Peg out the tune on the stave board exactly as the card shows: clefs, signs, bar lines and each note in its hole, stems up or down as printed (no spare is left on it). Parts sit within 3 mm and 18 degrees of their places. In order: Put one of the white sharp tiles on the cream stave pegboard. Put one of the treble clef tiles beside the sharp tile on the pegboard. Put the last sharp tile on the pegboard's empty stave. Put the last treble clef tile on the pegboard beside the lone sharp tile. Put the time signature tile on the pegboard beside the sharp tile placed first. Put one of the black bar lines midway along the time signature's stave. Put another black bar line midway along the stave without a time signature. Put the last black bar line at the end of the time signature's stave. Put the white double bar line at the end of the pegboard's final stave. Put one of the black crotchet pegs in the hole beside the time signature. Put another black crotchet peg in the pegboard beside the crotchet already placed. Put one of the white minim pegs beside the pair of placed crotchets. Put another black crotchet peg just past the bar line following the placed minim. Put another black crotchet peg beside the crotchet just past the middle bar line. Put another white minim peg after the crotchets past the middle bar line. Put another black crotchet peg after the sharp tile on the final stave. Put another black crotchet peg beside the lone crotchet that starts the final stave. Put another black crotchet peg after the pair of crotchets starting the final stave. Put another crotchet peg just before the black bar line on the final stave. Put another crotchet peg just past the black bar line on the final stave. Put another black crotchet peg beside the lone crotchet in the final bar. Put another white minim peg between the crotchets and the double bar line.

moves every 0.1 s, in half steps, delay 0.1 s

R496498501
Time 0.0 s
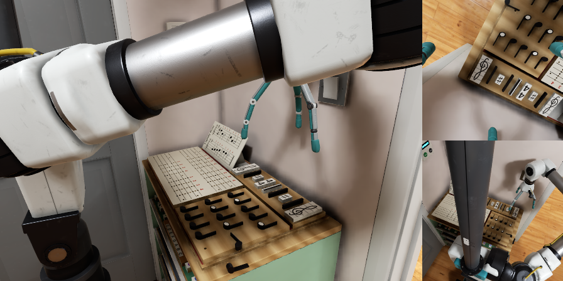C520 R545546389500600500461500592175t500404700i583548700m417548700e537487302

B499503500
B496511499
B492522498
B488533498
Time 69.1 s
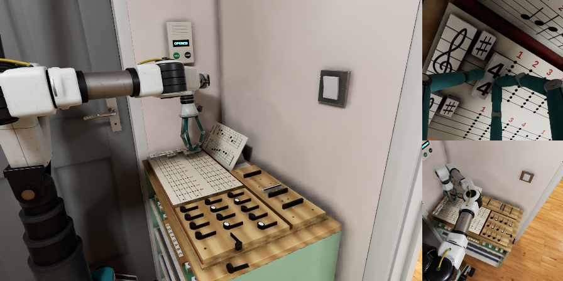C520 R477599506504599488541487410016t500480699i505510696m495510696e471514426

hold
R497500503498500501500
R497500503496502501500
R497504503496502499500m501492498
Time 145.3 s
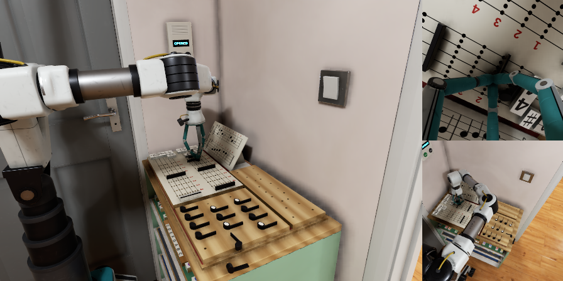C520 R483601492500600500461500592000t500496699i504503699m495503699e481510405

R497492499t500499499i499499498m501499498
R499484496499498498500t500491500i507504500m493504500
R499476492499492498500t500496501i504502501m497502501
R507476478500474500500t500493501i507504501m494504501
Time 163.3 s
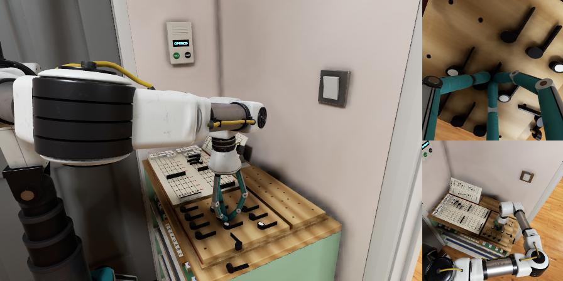C520 R508605392500600500541500409003t500490700i506503700m495503700e466511316

Rt500516494i481488490m518489491
hold
R499494503i482489491
R501486502
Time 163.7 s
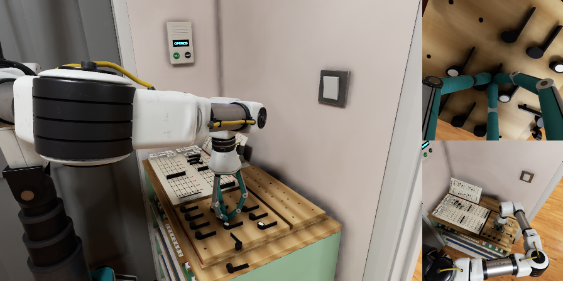C520 R508605392500600500541500409000t500492699i504503699m496503699e466511316

R501474502
R498464501
R498458501
R498464501
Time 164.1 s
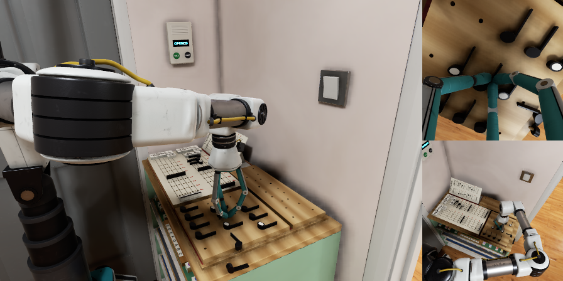C520 R509602392500600500541500409000t500492699i504503699m496503699e466510316

R496476501
hold
hold
hold
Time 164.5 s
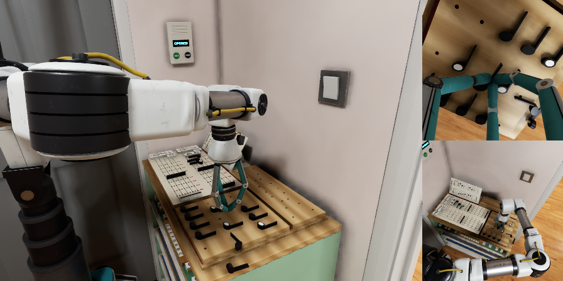C520 R509598392500600500541500409000t500492699i504503699m496503699e466509316

R498496505500504500500
R496496512500512500500e504494505
R493492528500532500500e512492517
R489490548500556500500e521492529
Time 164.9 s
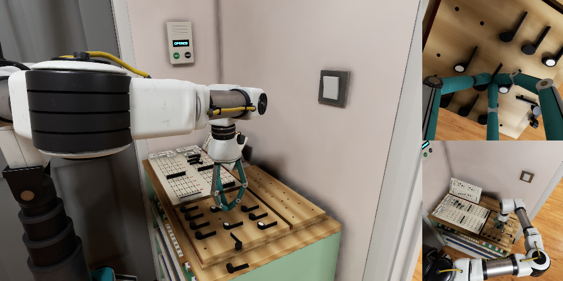C520 R508597393500600500537500407000t500492699i504503699m496503699e466509316

R483490572500584500500e534496550
R480490589500606500500e541494562
R477492603500622500500e545494573
R476490608499630498500e543490580
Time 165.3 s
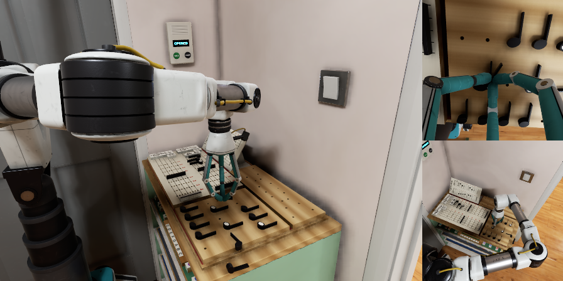C520 R506596405500600499488499401000t500492699i504503699m496503699e471507323

R475494610499634498500
R475496610499634498500
R475500610499634498500
R475498610499634498500e532498593
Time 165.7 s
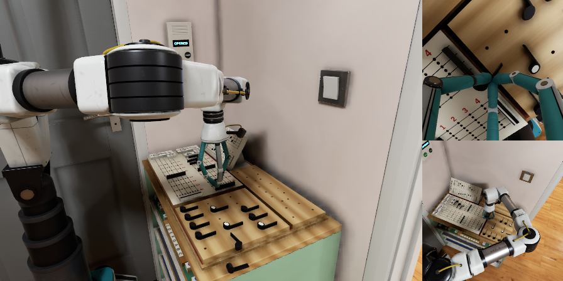C520 R502596424500600499422499438000t500492699i504503699m496503699e478506338

R475498610501634497500e528498592
R475498610501634497500e523494598
R474498608501634497500
R476498608499634498500
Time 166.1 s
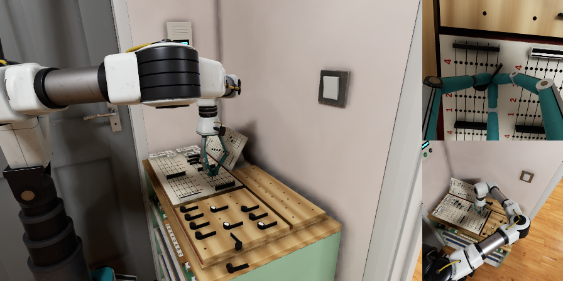C520 R498596442500600499401500511000t500492699i504503699m496503699e484505355

R477500603499628498500
R478502596501618497500
R482506576501596497500
R486510556501570497500
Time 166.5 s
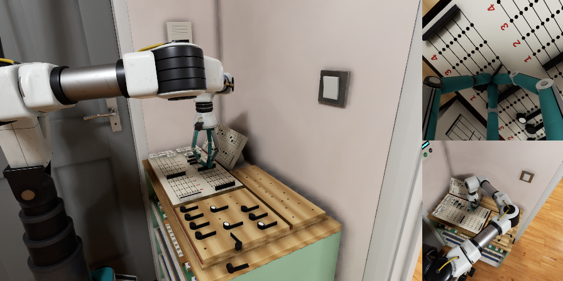C520 R495596460500600498433502575000t500492699i504503699m496503699e486505373

R490514533502542499500
R495514517
R496512506500508500500
R496508501
